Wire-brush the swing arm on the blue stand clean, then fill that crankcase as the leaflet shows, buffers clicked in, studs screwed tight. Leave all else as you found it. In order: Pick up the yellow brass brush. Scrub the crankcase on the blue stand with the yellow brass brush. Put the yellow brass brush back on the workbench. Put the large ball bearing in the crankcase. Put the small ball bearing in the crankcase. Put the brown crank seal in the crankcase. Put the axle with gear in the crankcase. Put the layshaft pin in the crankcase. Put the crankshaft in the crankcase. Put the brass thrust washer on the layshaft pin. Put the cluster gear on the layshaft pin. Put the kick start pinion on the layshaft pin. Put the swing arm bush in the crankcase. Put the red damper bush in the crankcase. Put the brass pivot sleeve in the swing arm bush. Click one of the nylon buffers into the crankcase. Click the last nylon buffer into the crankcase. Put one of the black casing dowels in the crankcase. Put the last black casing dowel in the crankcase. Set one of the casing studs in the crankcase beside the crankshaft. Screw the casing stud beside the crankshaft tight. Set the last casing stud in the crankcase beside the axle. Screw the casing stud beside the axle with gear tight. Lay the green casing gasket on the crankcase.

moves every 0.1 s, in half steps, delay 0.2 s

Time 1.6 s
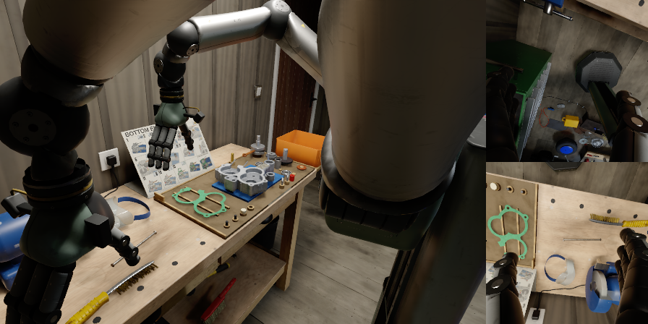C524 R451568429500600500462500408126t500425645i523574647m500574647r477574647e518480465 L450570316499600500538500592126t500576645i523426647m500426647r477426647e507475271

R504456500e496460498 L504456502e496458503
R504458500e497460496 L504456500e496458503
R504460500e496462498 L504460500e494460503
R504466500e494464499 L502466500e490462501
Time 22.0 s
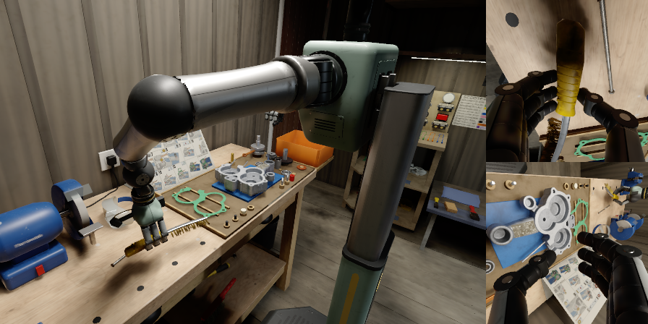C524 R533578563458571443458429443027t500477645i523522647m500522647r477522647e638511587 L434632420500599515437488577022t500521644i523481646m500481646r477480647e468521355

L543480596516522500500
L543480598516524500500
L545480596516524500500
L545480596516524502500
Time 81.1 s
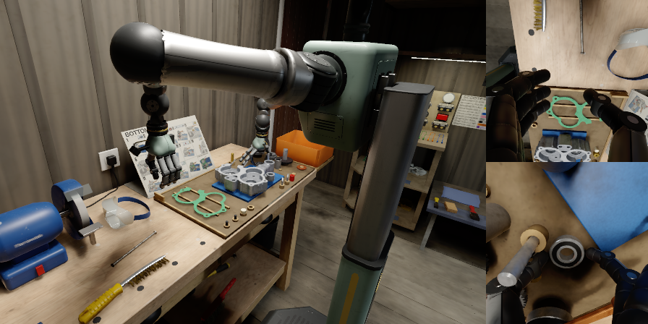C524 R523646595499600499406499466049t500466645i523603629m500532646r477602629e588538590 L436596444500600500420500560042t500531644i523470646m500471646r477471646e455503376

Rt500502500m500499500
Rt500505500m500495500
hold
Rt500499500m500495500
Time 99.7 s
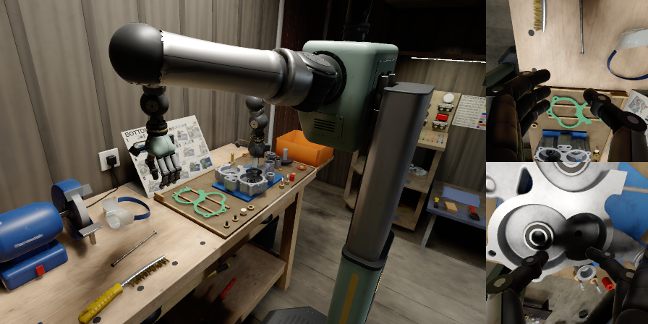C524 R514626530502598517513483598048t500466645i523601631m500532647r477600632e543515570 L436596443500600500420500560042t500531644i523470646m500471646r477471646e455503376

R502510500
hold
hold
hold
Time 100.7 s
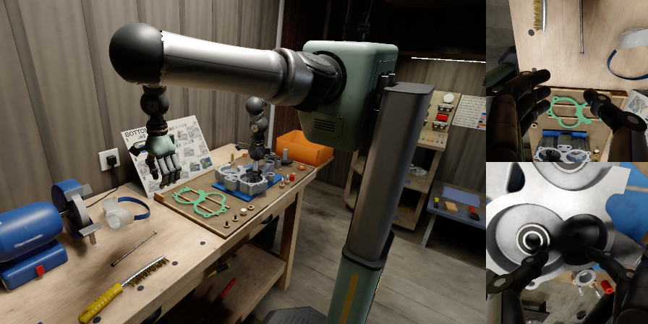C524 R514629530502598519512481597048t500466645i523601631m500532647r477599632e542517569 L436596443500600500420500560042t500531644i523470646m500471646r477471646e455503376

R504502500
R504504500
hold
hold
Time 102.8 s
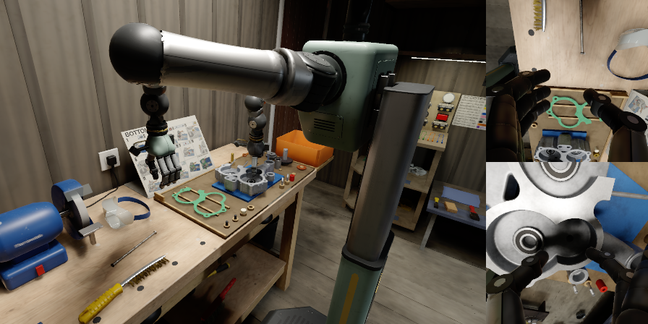C524 R513627533502598519512481597048t500467645i523601631m500532647r477599632e543515570 L436596443500600500420500560042t500531644i523470646m500471646r477471646e455503376

R504508500
hold
R502500500
hold
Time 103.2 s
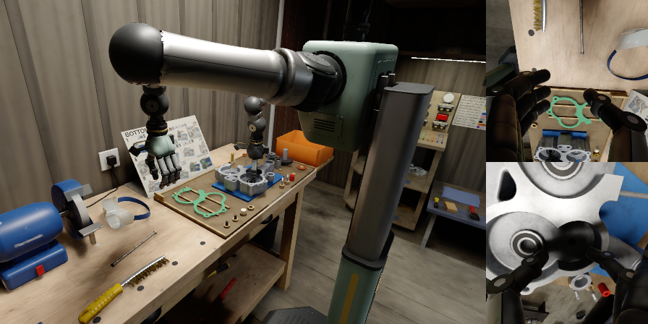C524 R513630533502598519512481597048t500467645i523601631m500532647r477599632e543517570 L436596443500600500420500560042t500531644i523470646m500471646r477471646e455503376

hold
R504500500
R504502500
R504504500
hold
R502502500
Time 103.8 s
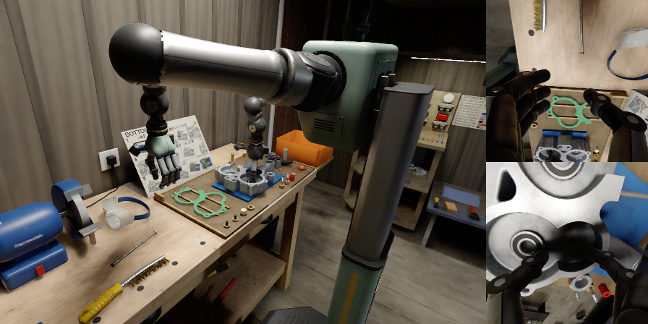C524 R513630533502598519512481597048t500467645i523601631m500532647r477599632e543517570 L436596443500600500420500560042t500531644i523470646m500471646r477471646e455503376

R502502500
R504504500
hold
hold
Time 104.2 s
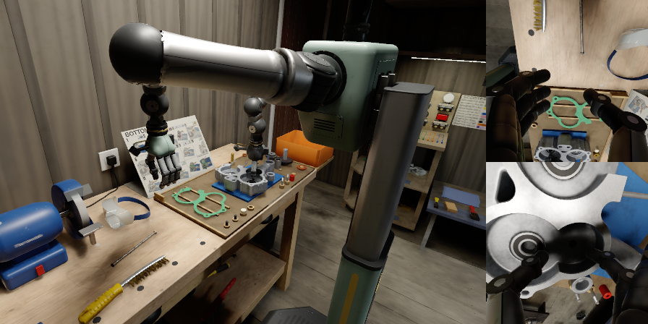C524 R513631533502598519512481597048t500467645i523601631m500532647r477599632e543518570 L436596443500600500420500560042t500531644i523470646m500471646r477471646e455503376

hold
R502484500
R502470500
R504466500
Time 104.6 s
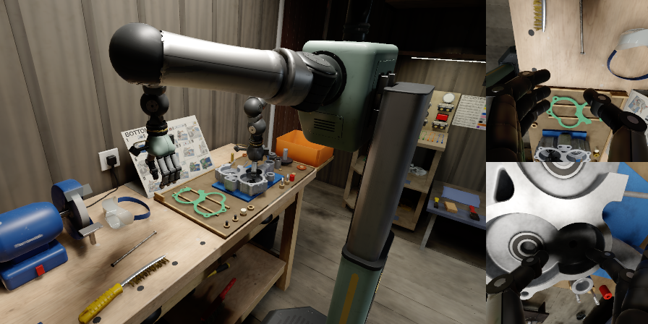C524 R513631533502598519512481597048t500467645i523601631m500532647r477599632e543518570 L436596443500600500420500560042t500531644i523470646m500471646r477471646e455503376

R504472498e498476498
R502482500
hold
hold
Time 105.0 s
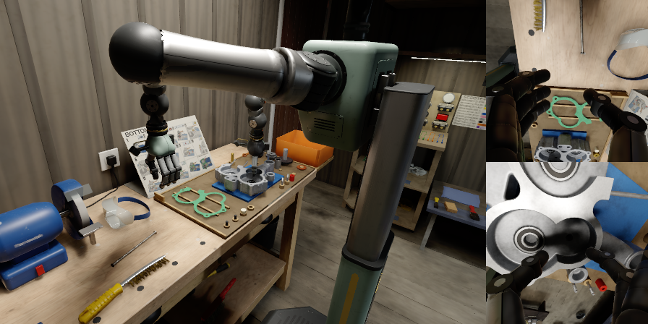C524 R513625533502598519512481597048t500467645i523601631m500532647r477599632e543513571 L436596443500600500420500560042t500531644i523470646m500471646r477471646e455503376

hold
R508484503t500498500m500502500
R515470508500504500500t500494500m500505500
R524474515500518502500t500491500m500508500
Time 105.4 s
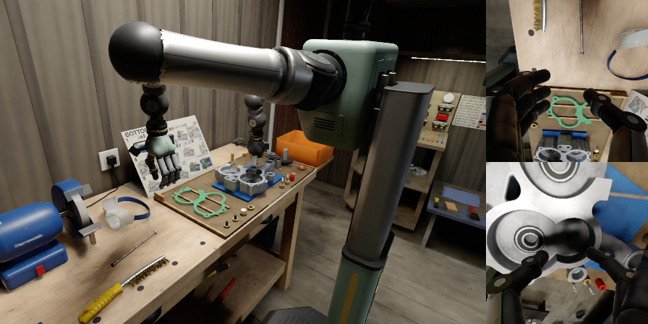C524 R513625533502598519512481597048t500467645i523601631m500532647r477599632e543513570 L436596443500600500420500560042t500531644i523470646m500471646r477471646e455503376

R533488524500536504500m500507500
R550496540499556506500m500505500
R566498552497568508500
R574500557497574508500
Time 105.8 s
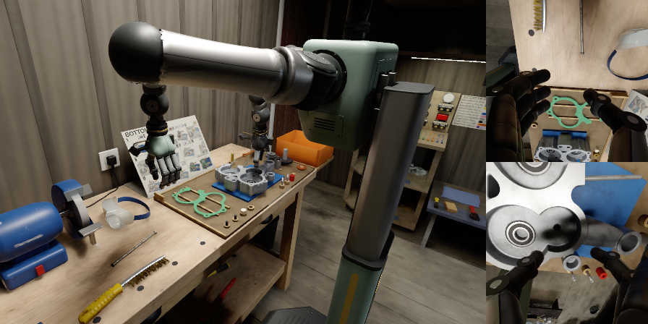C524 R518620537504598518531481593062t500459645i523601631m500539647r477599632e548510575 L436596443500600501420500560042t500531644i523470646m500471646r477471646e455503376

R572500555499576508500
R566502550499576508500
R563506548499574506500
R564510550499574506500e595506530
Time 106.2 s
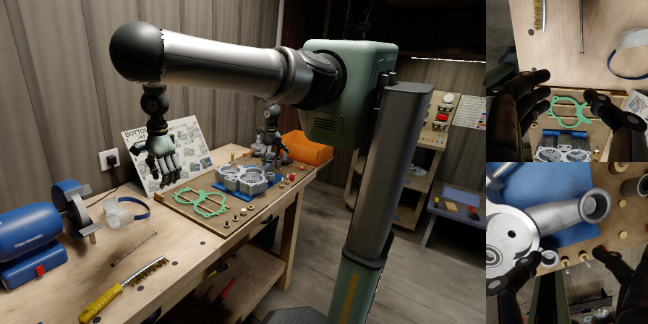C524 R533620550506599514577486562065t500458645i523601631m500541647r477599632e567512586 L436596444500600500420500560042t500531644i523470646m500471646r477471646e455503376

R568514553499574508500
R572518557499576508500
R576524558497574508500
R577526562497574508500
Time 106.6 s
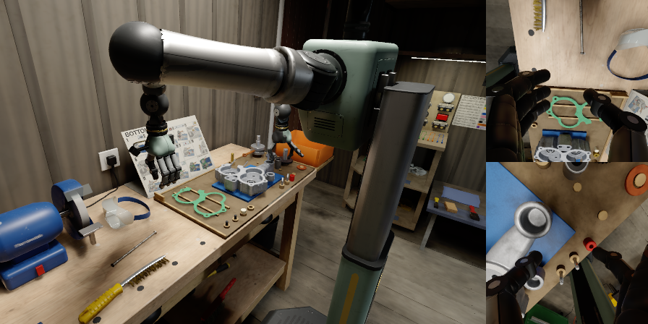C524 R547623561507599508599492510065t500458645i523601631m500541647r477599632e589514593 L436596443500600501420500560042t500531644i523470646m500471646r477471646e455503376

R577530562499574508500
R579532562499572508500e619526478
R577534560499568508500
R570532553499562506500
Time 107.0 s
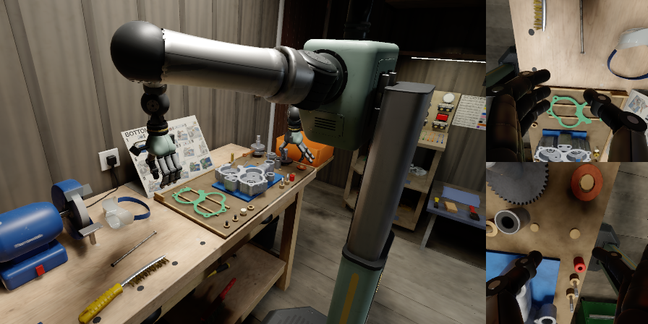C524 R564630575505600503589497455065t500458645i523601631m500541647r477599632e616518593 L436596444500600500420500560042t500531644i523470646m500471646r477471646e455503376

R559526545499554506500
R540520533500540504500
R528514521500528502500
R513504510502514502500
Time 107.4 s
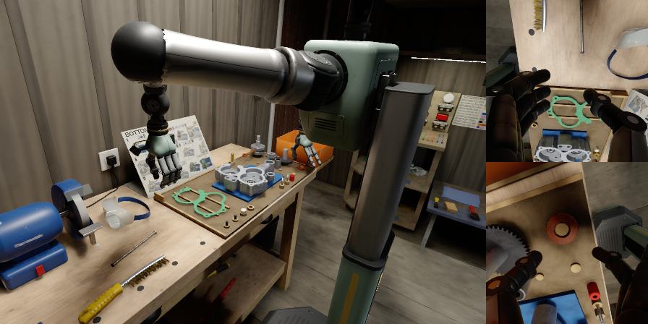C524 R578636586501600500562500421065t500458645i523601631m500541647r477599632e637521588 L436596444500600500420500560042t500531644i523470646m500471646r477471646e455503376

hold
hold
hold
hold
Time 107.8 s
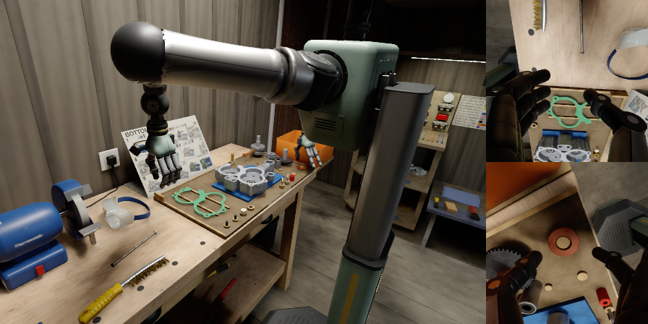C524 R580637589500600501554501416065t500458645i523601631m500541647r477599632e641521586 L436596444500600500420500560042t500531644i523470646m500471646r477471646e455503376

R500500498
R500506500
R499516506498500500500
R499524506
R502526504
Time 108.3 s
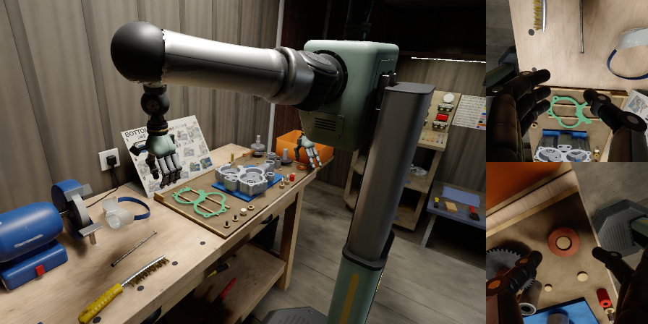C524 R580639589500600500554500416065t500458645i523601631m500541647r477599632e639521587 L436596444500600500420500560042t500531644i523470646m500471646r477471646e455503376

R502526502
R502524498
R502516498
hold
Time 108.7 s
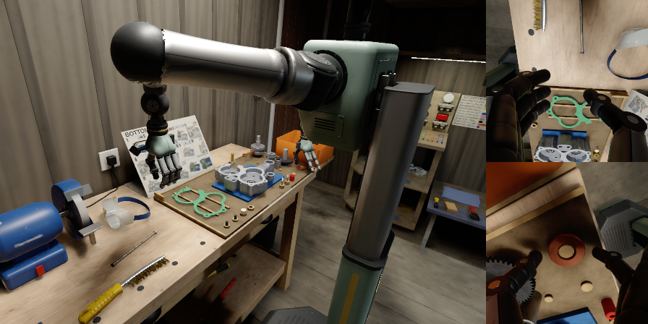C524 R580645590500600500554500416065t500458645i523601631m500541647r477599632e637523588 L436596444500600500420500560042t500531644i523470646m500471646r477471646e455503376

hold
R500498498
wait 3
R500498496
hold
hold
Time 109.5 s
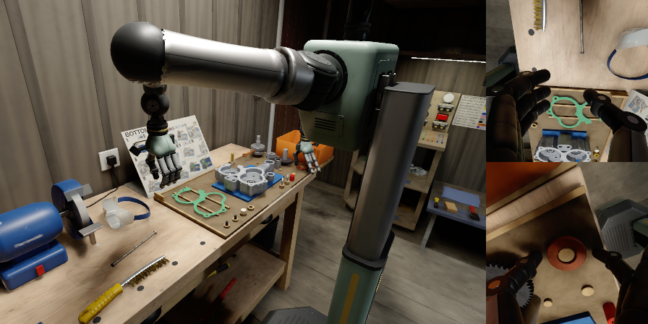C524 R580646590500600500554500416065t500458645i523601631m500541647r477599632e636523588 L436596444500600500420500560042t500531644i523470646m500471646r477471646e455503376

hold
Rt500504500i500502498m500497500r500503497
Rt500505500m500495500
Rt500505500
Rt500505500m500495500
Rt500505500m500495500
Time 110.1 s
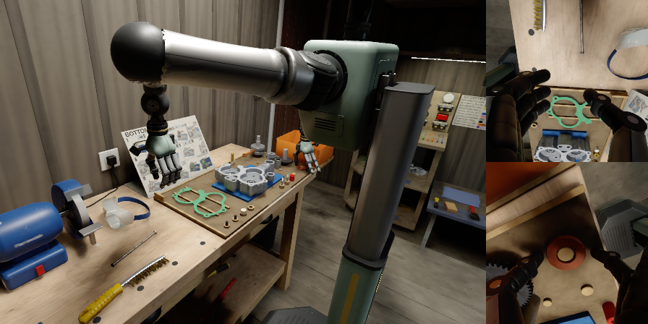C524 R580646589500600500554500416058t500461645i523600631m500537647r477599632e636523588 L436596444500600500420500560042t500531644i523470646m500471646r477471646e455503376

Rt500505500m500495500
Rt500505500m500495500
Rt500505500m500495500
Rt500502500i500502498m500497500
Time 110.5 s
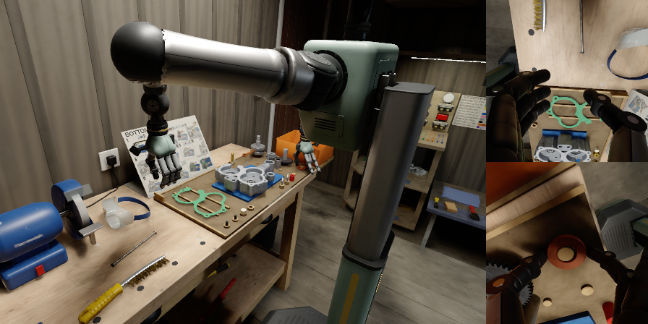C524 R580646589500600500554500416050t500465645i523600631m500533647r477599633e636523588 L436596444500600500420500560042t500531644i523470646m500471646r477471646e455503376

Rt500505499i500499500m500492498r500501499
R500492498i500496503m500491498r500498502
R500482498t500506499i500495504m500490498r500496503
R497466496i500496503r500496503
R491450493r500496503
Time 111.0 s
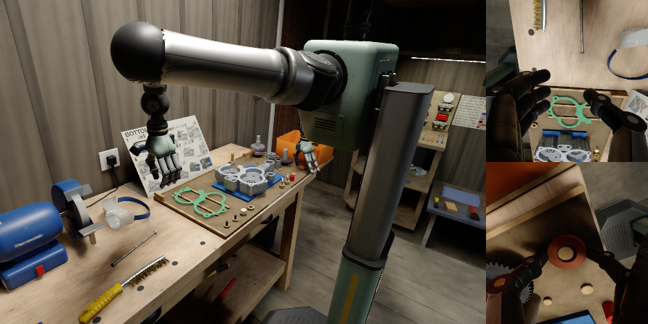C524 R579645589500600500554500416048t500466645i523595636m500531647r477597634e636523588 L436596444500600500420500560042t500531644i523470646m500471646r477471646e455503376

R479446487500490500500t500506499r500495503
R466454480500476498500i500501499
R447464471500460498500
R430470463500446500500i500502499r500495503
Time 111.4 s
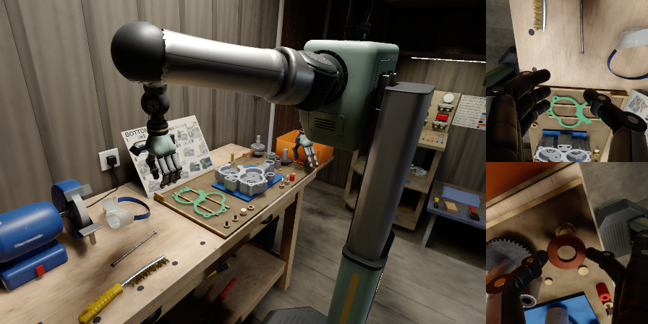C524 R576635588499600500559500419047t500466645i523590639m500531647r477591638e638521587 L436596444500600500420500560042t500531644i523470646m500471646r477471646e455503376

R419472456500438500500r500494503
R413472451500438500500
R411472451498438500500
R413474451498438500500r500498501
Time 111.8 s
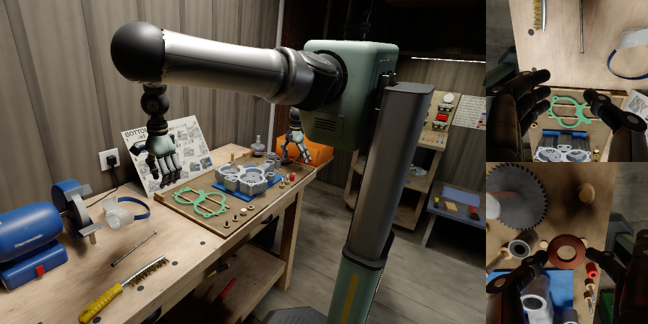C524 R560629579500600500586500449047t500466645i523590639m500531647r477585641e626521591 L436596444500600500420500560042t500531644i523470646m500471646r477471646e455503376

R411476451500438500500e388490507
R411480451500438500500e387488500
R409482451500436502500e388486492
R411486451500436502500e393490485
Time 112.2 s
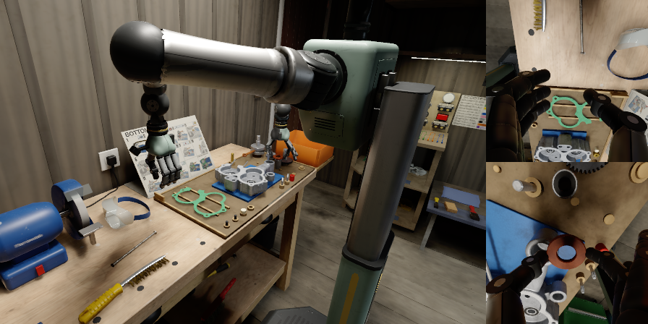C524 R540624569501600500600499494047t500466645i523591638m500531647r477583643e604520594 L436596444500600500420500560042t500531644i523470646m500471646r477471646e455503376

R411490453500438500500
R411494453500438500500
R411498451500438502500
R411500451500438502500
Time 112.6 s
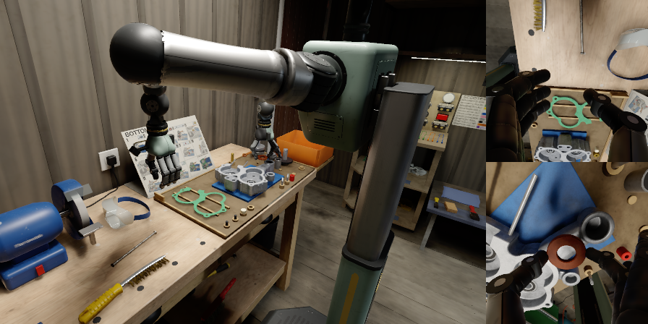C524 R520621558501600500591499541047t500466645i523591638m500531647r477582643e580517591 L436596443500600500420500560042t500531644i523470646m500471646r477471646e455504376

R409502451500436502500
R411502453500438500500
R426504461500440500500
R451502472500444502500
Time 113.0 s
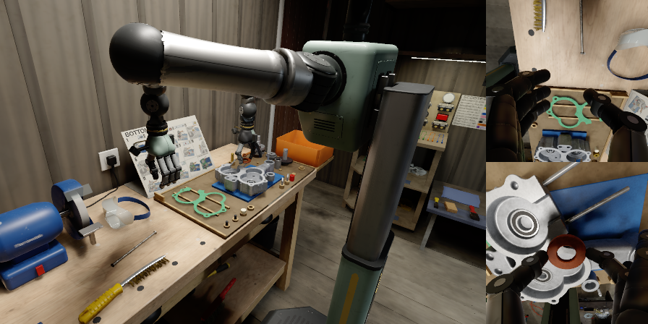C524 R500622547501600500562500578047t500466645i523591638m500531647r477582643e559517582 L436596443500600500420500560042t500531644i523470646m500471646r477471646e455503376

R470506484500458502500
R473512487500478502500
R478522485
R481534488
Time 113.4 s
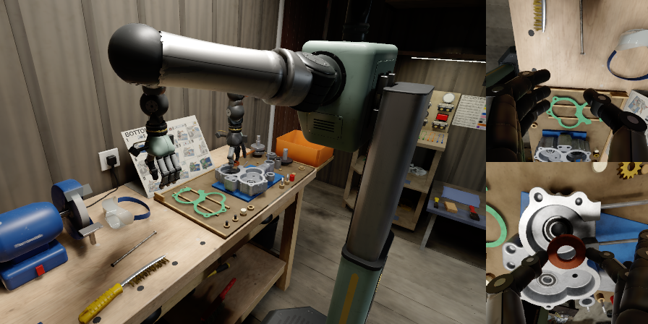C524 R489623541501600500530499595047t500466645i523591638m500531647r477582643e547516573 L436596443500600500420500560042t500531644i523470646m500471646r477471646e455503376

R487538492
R496534498
R502522500
R504510500
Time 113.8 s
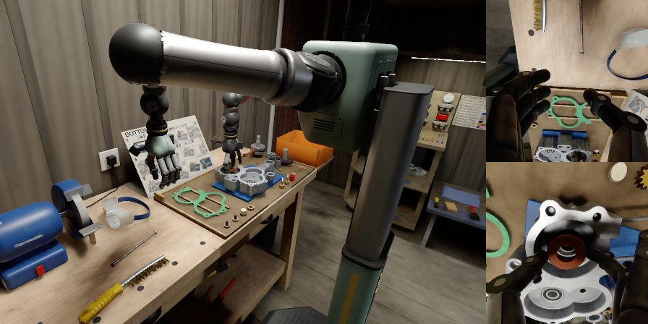C524 R485631539501600500530500595047t500466645i523591638m500531647r477582643e542521569 L436596443500600500420500560042t500531644i523470646m500471646r477471646e455503376

hold
hold
R502500498500498500500
hold
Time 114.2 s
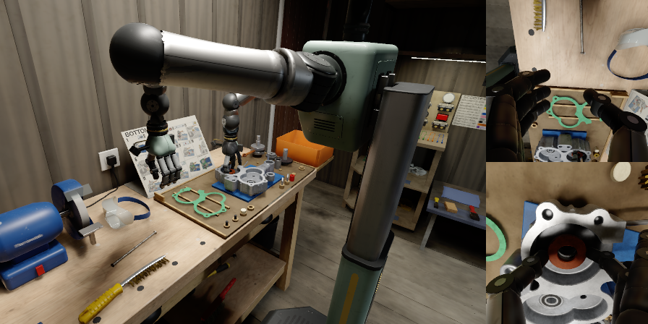C524 R485633539500600500530500595047t500467645i523591638m500532647r477582643e542523568 L436596444500600500420500560042t500531644i523470646m500471646r477471646e455503376

hold
R504498497500500502500
R504500497496500502500
R504500497494500501500
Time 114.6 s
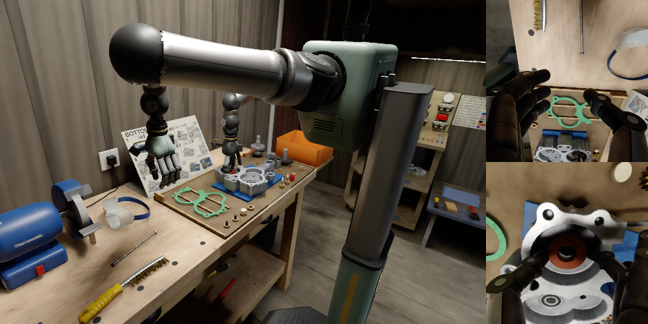C524 R485633539500600500529500596047t500467645i523591638m500532647r477582643e542523568 L436596443500600500420500560042t500531644i523470646m500471646r477471646e455504376

R506498497494500503500
R506500497
R504500497498500502500
R504502497
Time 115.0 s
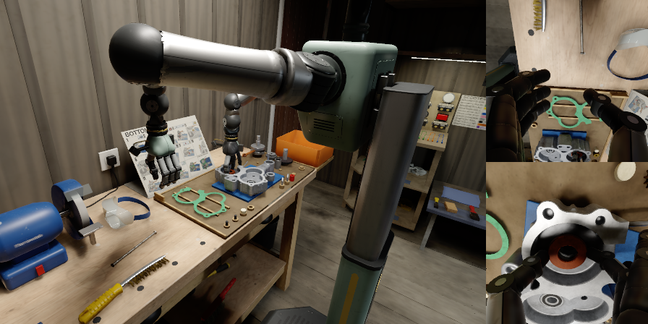C524 R485633539498600496529505595047t500468645i523591638m500532647r477582643e544523571 L436596444500600500420500560042t500531644i523470646m500471646r477471646e455504376

hold
R502498500
R504498498
hold
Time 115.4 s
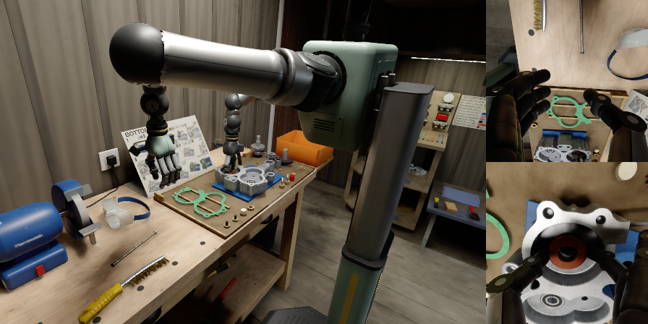C524 R485633539498600495530506595047t500468645i523591638m500532647r477582643e544524571 L436596443500600500420500560042t500531644i523470646m500471646r477471646e455504376

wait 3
Rt500504499m500491498
R504498497500498498500t500502500m500496500
Rt500499500m500500501
Rm500501500
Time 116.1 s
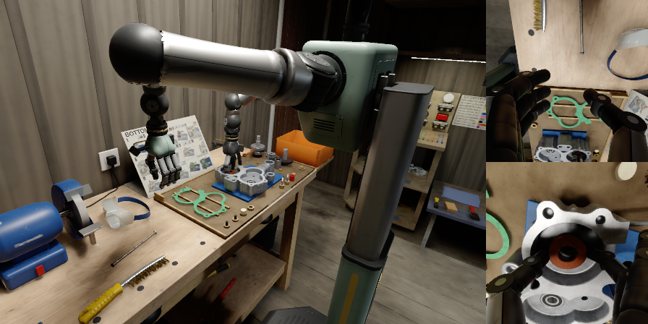C524 R485633539498600495530505595047t500468645i523591638m500533647r477582643e544524571 L436596443500600500420500560042t500531644i523470646m500471646r477471646e455504376

Rt500498500
Rt500497500m500500499
Rt500496500m500500499
Rt500494500m500501499
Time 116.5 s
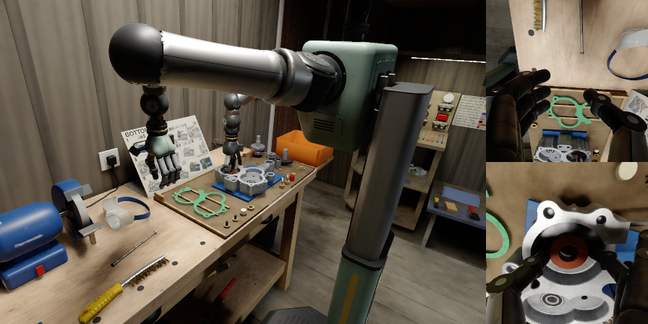C524 R485633539499600495529505596050t500468645i523591638m500536647r477582643e544523570 L436596443500600500420500560042t500531644i523470646m500471646r477471646e455504376

Rt500493500m500501500
Rt500493500
Rt500492500
R503486494t500492501m500499500
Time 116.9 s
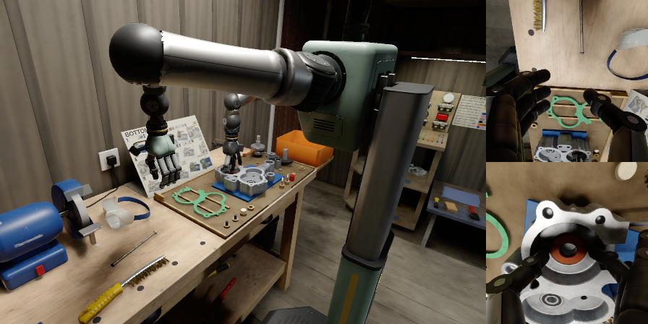C524 R485633539499600495529505596052t500467644i523591638m500537647r477582643e544523570 L436596444500600500420500560042t500531644i523470646m500471646r477471646e455504376

R503470494t500492501
R502462496t500492501
R502464498t500492501
R502476500t500496500i500501499r500503499
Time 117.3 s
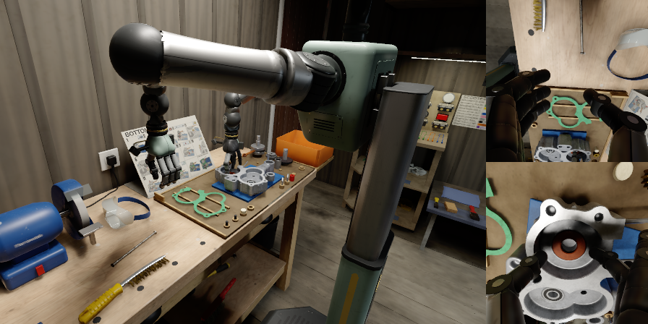C524 R485630538499600495529505596055t500464645i523591638m500536647r477582643e544522571 L436596443500600500420500560042t500531644i523470646m500471646r477471646e455504376

Rt500502500i500506495r500511494
R504498502t500504500i500508494r500515491
Ri500509493r500512491
Ri500506495r500509493
